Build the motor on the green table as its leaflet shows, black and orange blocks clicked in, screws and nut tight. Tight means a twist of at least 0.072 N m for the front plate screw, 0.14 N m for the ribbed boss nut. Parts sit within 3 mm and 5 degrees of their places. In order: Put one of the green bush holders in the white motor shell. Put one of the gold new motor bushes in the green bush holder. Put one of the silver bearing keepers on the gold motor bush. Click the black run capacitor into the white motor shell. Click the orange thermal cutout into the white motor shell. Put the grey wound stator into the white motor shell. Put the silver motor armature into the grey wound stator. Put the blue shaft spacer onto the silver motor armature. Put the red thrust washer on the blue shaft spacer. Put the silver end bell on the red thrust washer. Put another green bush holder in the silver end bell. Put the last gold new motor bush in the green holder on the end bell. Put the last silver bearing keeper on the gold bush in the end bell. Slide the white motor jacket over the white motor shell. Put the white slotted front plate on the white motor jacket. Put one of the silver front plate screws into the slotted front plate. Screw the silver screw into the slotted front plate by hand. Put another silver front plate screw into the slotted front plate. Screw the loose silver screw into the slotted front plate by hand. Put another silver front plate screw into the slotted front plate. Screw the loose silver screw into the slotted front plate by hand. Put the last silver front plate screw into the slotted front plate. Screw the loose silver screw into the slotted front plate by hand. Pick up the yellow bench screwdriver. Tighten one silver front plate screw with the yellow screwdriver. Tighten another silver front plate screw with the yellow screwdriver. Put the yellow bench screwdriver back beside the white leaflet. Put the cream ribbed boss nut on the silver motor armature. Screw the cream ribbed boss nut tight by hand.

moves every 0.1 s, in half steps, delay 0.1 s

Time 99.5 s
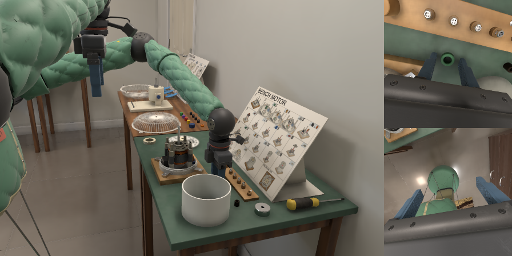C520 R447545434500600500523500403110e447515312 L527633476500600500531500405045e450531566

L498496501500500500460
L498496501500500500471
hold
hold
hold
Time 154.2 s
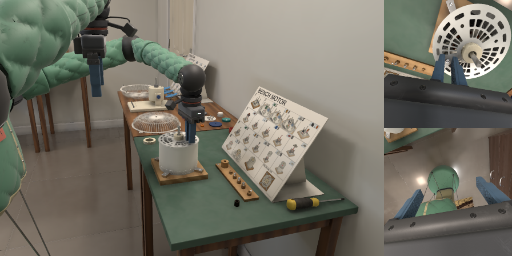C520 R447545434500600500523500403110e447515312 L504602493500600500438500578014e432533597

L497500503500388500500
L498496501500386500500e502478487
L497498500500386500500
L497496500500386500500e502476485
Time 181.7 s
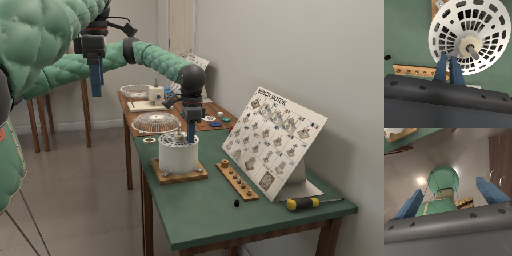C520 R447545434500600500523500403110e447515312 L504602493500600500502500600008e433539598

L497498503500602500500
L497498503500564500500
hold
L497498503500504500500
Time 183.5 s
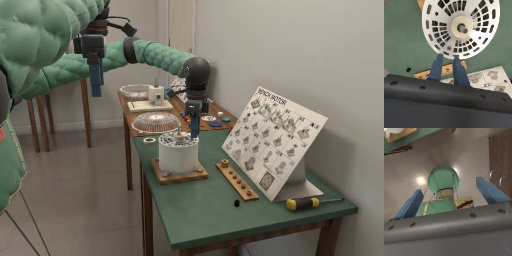C520 R447545434500600500523500403110e447515312 L510596492500600500518500598023e436537594

L537498491500462500500
L537502491500464497500e524500466
L536506490500464497500e524502466
L535508491499462498500e523510469
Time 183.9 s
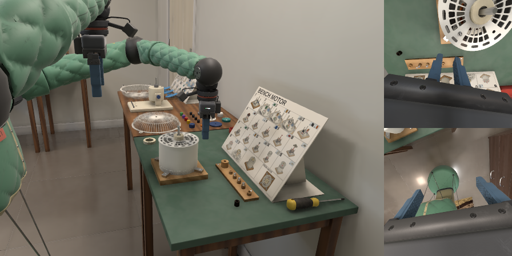C520 R447545434500600500523500403110e447515312 L518597490500600500491500600023e439536589

L533516492500462500500e523514469
L532520494500462500500e523516469
L530522495500462500500e522516470
L529524493499462498500e522518470
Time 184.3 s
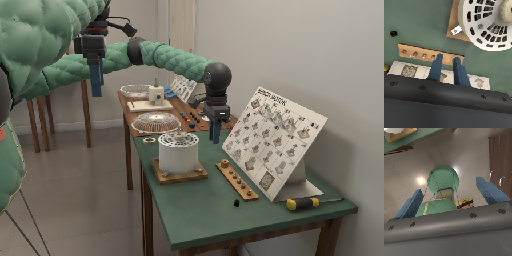C520 R447545434500600500523500403110e447515312 L525601488500600500465500594023e443538584

L526526493500462497500
L524528495502464499500
L524528495500464500500
L526530493500462500500
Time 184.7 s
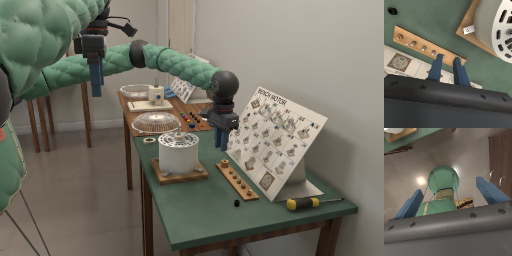C520 R447545434500600500523500403110e447515312 L531607486500600500441500581023e446540580

L526528496499462498500e520522472
L524526495499464498500e519516470
L524526495500462500500
L524528495500462500500
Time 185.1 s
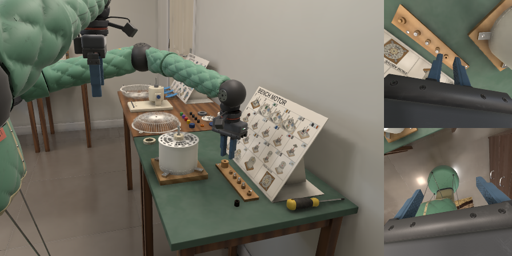C520 R447545434500600500523500403110e447515312 L537614485500600500421500562023e449543575

L524528495500464500500
L522526494502466499500
L519520497500472497500
L511512498499480498500e513516478
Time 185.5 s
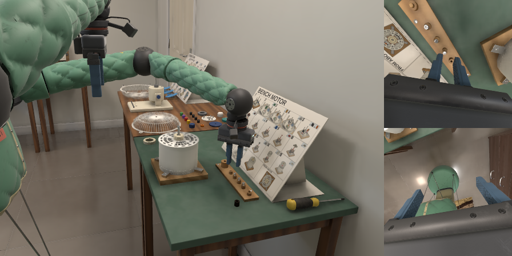C520 R447545434500600500523500403110e447515312 L542620484500600500409500541023e451546571

L506506500500488500500e510512481
hold
hold
hold
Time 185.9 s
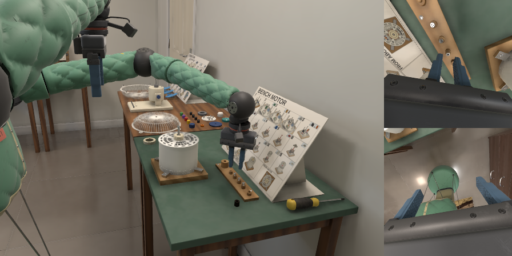C520 R447545434500600500523500403110e447515312 L543621483500600500407500536023e452546570

hold
L497520500
L497538500
L496536501
L497514503
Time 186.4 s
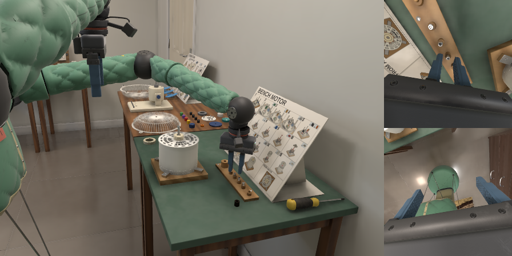C520 R447545434500600500523500403110e447515312 L543627483500600500407500536023e452550570

L497502503e505510490
L497498500e505506488
hold
L498496501499500498477
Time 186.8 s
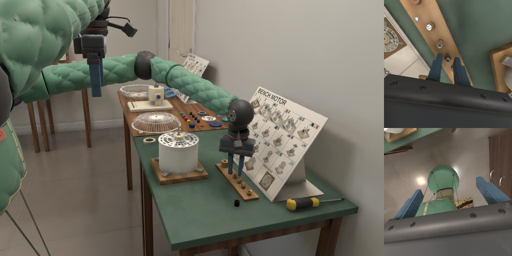C520 R447545434500600500523500403110e447515312 L543627483500600500407500536023e452549570

hold
hold
L497498500
hold
hold
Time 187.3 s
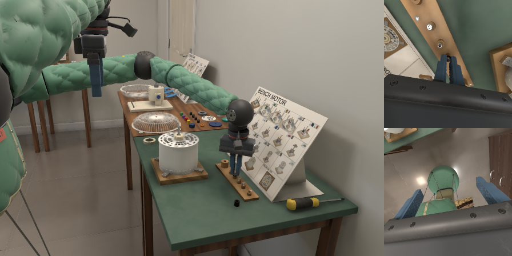C520 R447545434500600500523500403110e447515312 L543627483501600500407501536008e452549570

hold
L497468503
L497440503500498500500
L491426502500484500500e498472494
L483434504500470500500e498466494
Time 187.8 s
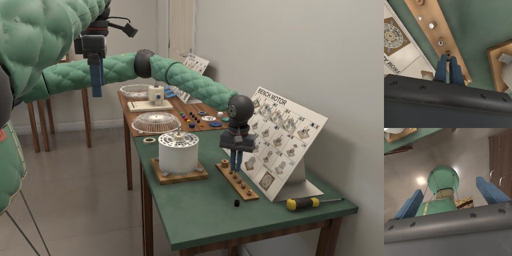C520 R447545434500600500523500403110e447515312 L543620483501600500406501535008e451545571

L471438509500464500500
L459448514498462501500
L453454519498460501500
L450458519500462500500
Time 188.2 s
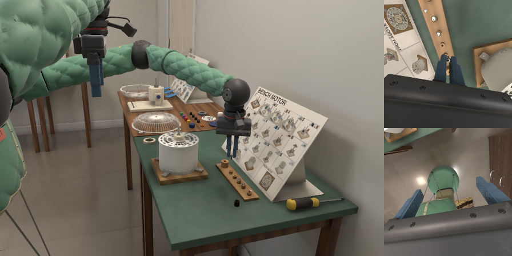C520 R447545434500600500523500403110e447515312 L537609485501600500400501509008e447537576

L449456518501462502500e480472523
L449458515500464503500e480472520
L449456518498462501500e479470521
L449458518500462500500e477476525
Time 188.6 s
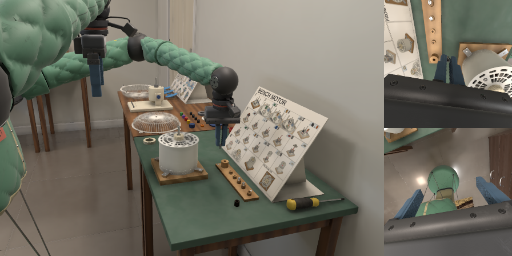C520 R447545434500600500523500403110e447515312 L527601489500600500402500482008e441529583

L448456519500462500500e475478527
L449460518498462501500e477480523
L449458521498462501500e474476522
L449460518501464502500
